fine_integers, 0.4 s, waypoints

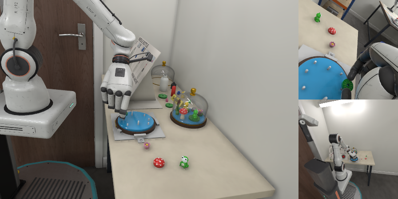R 438 -33 828, 1 -1 -100, 6 -100 1, 11, tips 24 43 155, 25 87 156, 9 64 89, -14 60 80, -31 60 72. Base. Camera 520 -749 1233, 2 91 -42, 100 3 9
43771,-3260,82847,31306,926,75,1087,2438,4328,15465,2495,8718,15642,940,6374,8890,-1438,6006,7973,-3132,5979,7212,0,0,0

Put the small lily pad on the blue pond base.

43766,-3060,81847,31352,934,-14,0,2541,5000,15225,2614,7950,15315,943,6376,8881,-1469,6038,7958,-3073,5977,7190,2,6,-1
